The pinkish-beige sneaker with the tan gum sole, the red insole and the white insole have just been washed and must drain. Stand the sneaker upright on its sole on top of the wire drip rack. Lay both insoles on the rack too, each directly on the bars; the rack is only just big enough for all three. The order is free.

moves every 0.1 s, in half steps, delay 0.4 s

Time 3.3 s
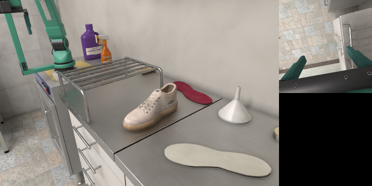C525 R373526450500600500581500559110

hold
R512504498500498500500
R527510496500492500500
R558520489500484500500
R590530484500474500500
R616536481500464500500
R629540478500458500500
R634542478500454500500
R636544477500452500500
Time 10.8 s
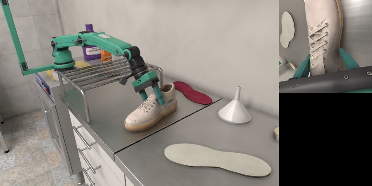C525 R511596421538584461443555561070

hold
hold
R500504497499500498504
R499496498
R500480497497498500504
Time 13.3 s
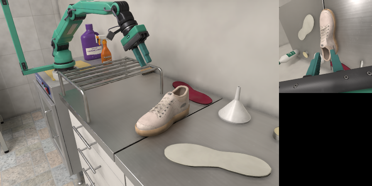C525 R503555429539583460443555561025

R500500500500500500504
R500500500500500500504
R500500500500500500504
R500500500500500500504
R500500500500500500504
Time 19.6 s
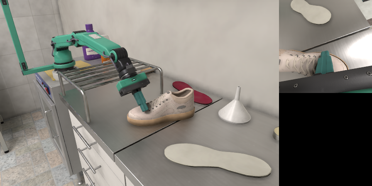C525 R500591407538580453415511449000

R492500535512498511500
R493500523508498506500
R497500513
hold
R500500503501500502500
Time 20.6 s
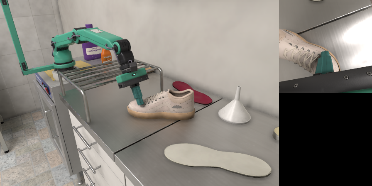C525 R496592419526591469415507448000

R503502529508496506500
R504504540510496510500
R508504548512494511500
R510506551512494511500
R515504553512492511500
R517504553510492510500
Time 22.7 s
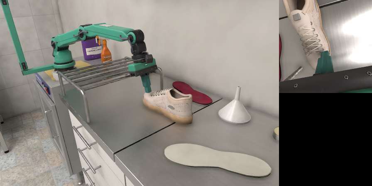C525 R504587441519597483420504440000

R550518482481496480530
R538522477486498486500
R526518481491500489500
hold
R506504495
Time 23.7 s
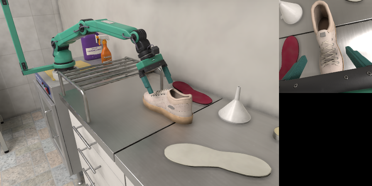C525 R518583438538587467424508435105

R512544480496500495500
R517552476495500494500
R517560476494502492500
R517560476494502492473
R513550481494502492500
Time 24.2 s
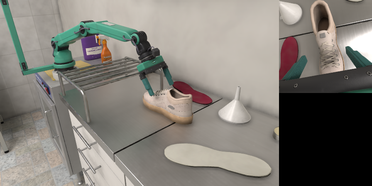C525 R519586436538586467424509435105

R510538487
R506520492
hold
R502504499
R502502499500500500475
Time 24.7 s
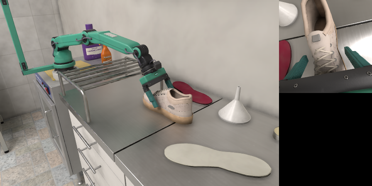C525 R522597432542583463424510436088

hold
hold
hold
hold
hold
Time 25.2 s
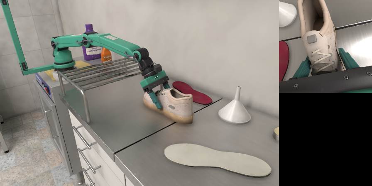C525 R522599431543582462424510436068

R502490499499500498500
R503476497497500497500
R511444491494500492500
R519408485487500487500
R525380480483500483500
R524366478481500480500
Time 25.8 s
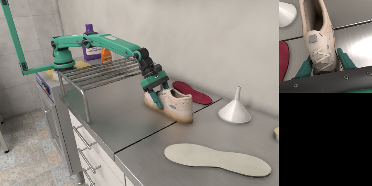C525 R522599431543582462424510436062

R517362483482500481500
R511362491486500486500
R498368501492500491500
R490376510
R486400514500500500500
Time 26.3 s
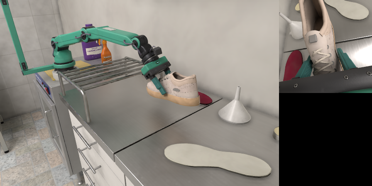C525 R526579428551574455425512434062

R486430514
R491460508
hold
hold
hold
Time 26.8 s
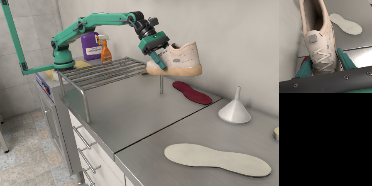C525 R525555429554569452426512434062

hold
R492498512501500502500
R482498528504498505500
R467498548508498509500
R455500565509498511500
R446502580512498511500
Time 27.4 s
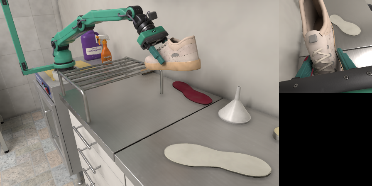C525 R524551429554570452426512434062

R440504591512498511500
R434504600512496511500
R432504607510496510500
R429504612509496508500
R429506615508496504500
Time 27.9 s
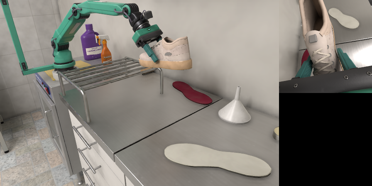C525 R518552439551574456426511433062

R429506615507496502500
R429506615507496502500
R429506615
R429510612506496501500
R435520604504496499500
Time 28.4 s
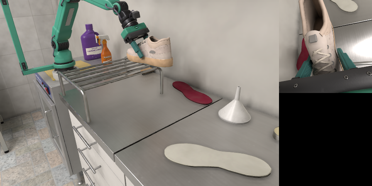C525 R504553460547580463427511432062

R449536583
R464548557
R481548534
R493540516
R498526507500500500500
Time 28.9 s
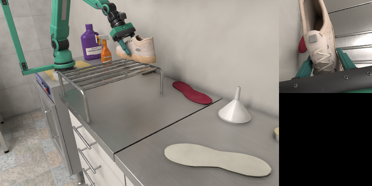C525 R489555483548581467429514431062

R498518501500500500535
R500508500
hold
hold
hold
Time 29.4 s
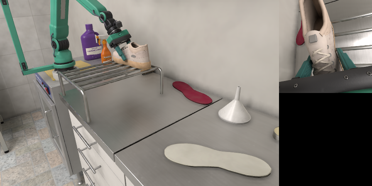C525 R485564490548582468430515430062

hold
R495486504
R490468510
R484436521
R478408530503500500500
R480386542506500501500
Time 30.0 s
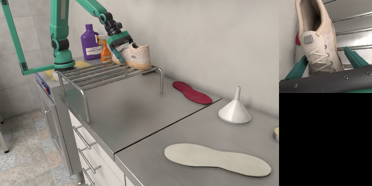C525 R485565490548581468430515430097

R492380553510502502500
R528400563515502506500
R567430564520502509460
R604466557524504514460
R623496547523506515460
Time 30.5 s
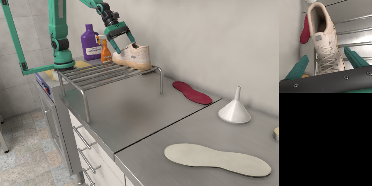C525 R482551495548582469430515431097

R631520530521508516460
R634538515517508515460
R631552499513506513460
R626562487509504511469
R618574476
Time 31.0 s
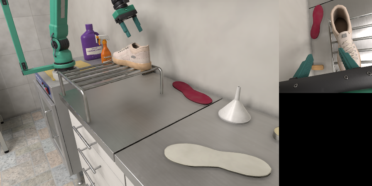C525 R495538506542588480427520435058

R610584467
R598596462
R586606460
R574616458
R562622459
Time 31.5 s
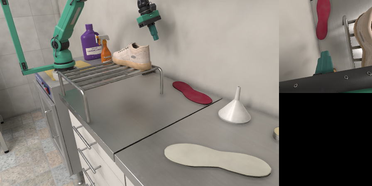C525 R521548506532594487422518440000

R552628463
R544630469
R535626477
R527616483
R518594488
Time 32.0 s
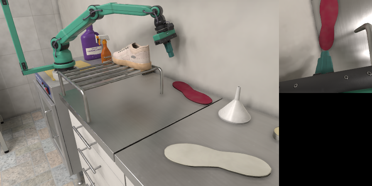C525 R538570498532594487422518440000

R512572493
R506546495
R503528497500500500500
R503514497
hold
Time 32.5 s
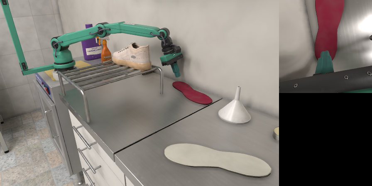C525 R545595494532594487422518440000

R500502500
hold
hold
hold
R500502500
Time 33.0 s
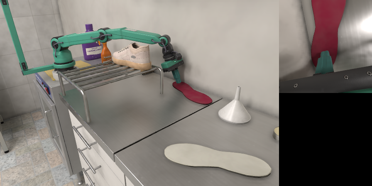C525 R546601493532594487422518440000

R500506500
R500512500
R500514500
R500514500
R500512500
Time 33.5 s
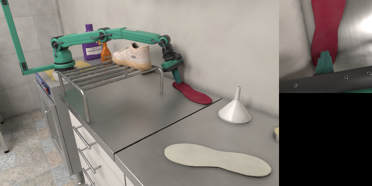C525 R546601493532594487422518440000

R500512500
R500512500
R500512500
hold
R500500500
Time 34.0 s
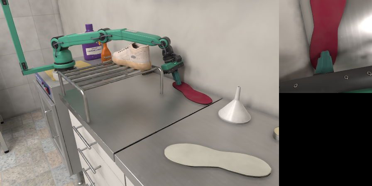C525 R546604493532594487422518440000

hold
hold
hold
hold
hold
R500502500
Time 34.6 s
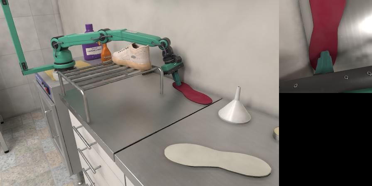C525 R546605493532594487422518440000

R498504501
R494504502503500503500
R488504504502500506500
R477504506504500512500
R468504508505500516500
R458504509508500519500
R455504511509500521500
R452506511509500524500
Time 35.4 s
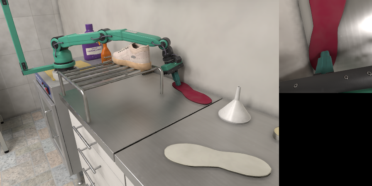C525 R546605493531594487422518440000

R452504511509500524500
R454504509511500522500
R456504510509500521500
R464504509508500516500
R475504507504500512500
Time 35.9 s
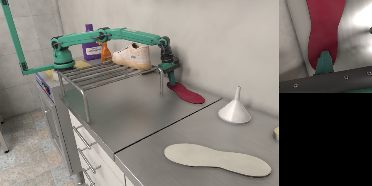C525 R538605495519598492420511440000

R485502504
R493498504
R497490503501504502500
R501480504501510502540
R504472512501520502540
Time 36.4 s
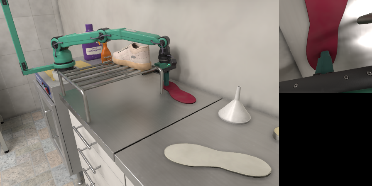C525 R530606497506600498419503441000

R505476522501532502540
R504484527501538502540
R503494529503540503540
R503500523501534502540
R503502516501524502524
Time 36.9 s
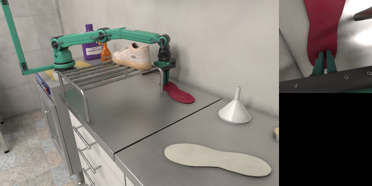C525 R529603498504600498417502445019

R502502509
hold
hold
hold
R501512502500502500500
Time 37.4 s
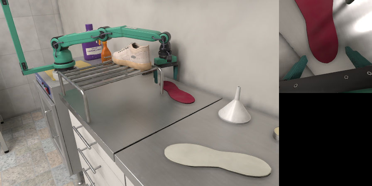C525 R530602503502600499406502467103

R501522502500506500500
R501526502
R501522502
hold
R500508500
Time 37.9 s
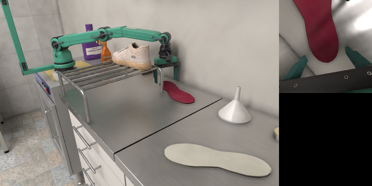C525 R530602503502600499405502470103

hold
hold
hold
hold
R500502500
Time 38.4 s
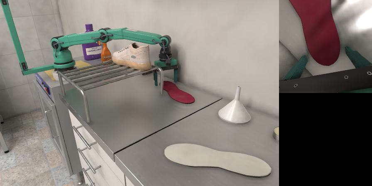C525 R530606503502600499404502472103

R500506500
R500510500
R500510500
R500510500
R500500500
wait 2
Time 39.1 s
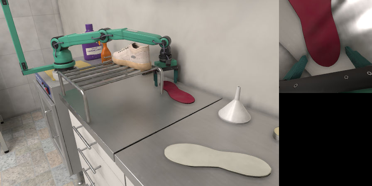C525 R530607503502600499404502472103

hold
hold
hold
R500500500500500500482
hold
hold
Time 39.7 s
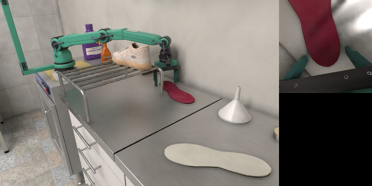C525 R530607503502600499404502472103

hold
R500500500500500500478
hold
hold
hold
R500500503500498500500
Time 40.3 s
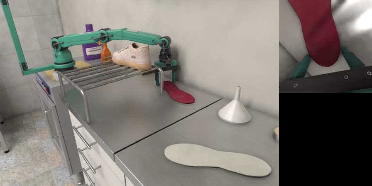C525 R530607503502600499404502472076

R495500507500494500500
R490500516501488502500
R484500521501484502500
R482500522501482502500
R485500520501486502500
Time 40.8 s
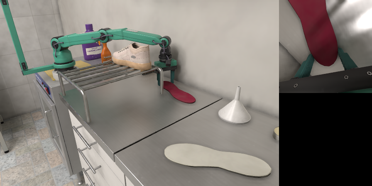C525 R530607504502600499404502471065

R490500513501490502533
R494500508
hold
hold
R502500496
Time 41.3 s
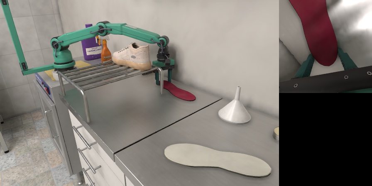C525 R527607507501600500408501462064

R507500487
R509500477
R512500470
R511500473499500498500
R509502480
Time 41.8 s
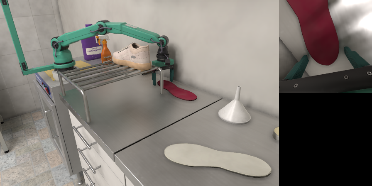C525 R527607508500600500408500460097

R506500488
hold
hold
hold
hold
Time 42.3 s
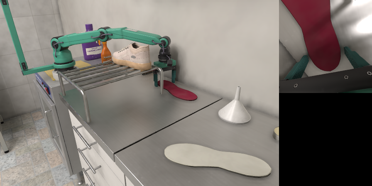C525 R529607503501600500408501460097

R503502497499496498497
R505502493499494498500
R505502493499494498500
R503500495499496498496
hold
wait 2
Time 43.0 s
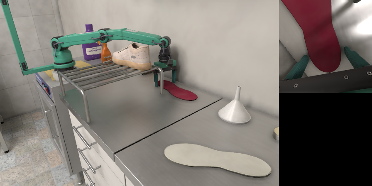C525 R529607502501600499409501459097

R502502499500500500497
hold
R500502500500500500497
hold
R500502500500500500497
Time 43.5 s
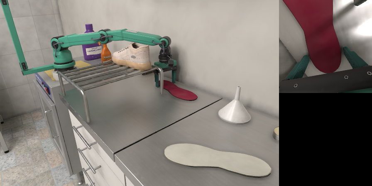C525 R529607501502600499410501457093

hold
R502502499500500500497
hold
R502500499499500498497
hold
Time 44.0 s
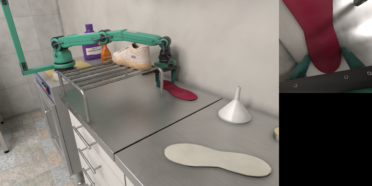C525 R529607501502600499410501457084

hold
hold
hold
R501498502500500500497
R501492502500500500496
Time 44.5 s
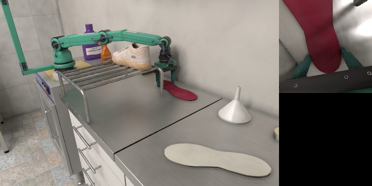C525 R529607501502600499410501457079

R501480502499500498500
R503466500
R504452499499500496500
R505440496498500494500
R506422492495500491500
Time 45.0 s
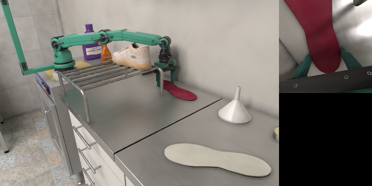C525 R529606501502600499410501457076

R510410487496500488497
R515398480492498484496
R520390471491498479509
R524388457486496473497
R528392446483492470500
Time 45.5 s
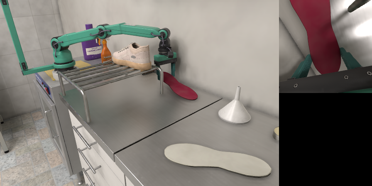C525 R531593500507600497410505457075

R530398432479488468500
R532406422475486466500
R525426423478488469500
R517454448485494481497
hold
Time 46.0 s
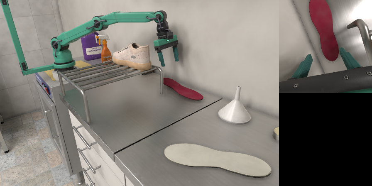C525 R535573493523597490413516454074

R502494490497500497497
hold
R499500498499500498497
hold
R500500500500500500497
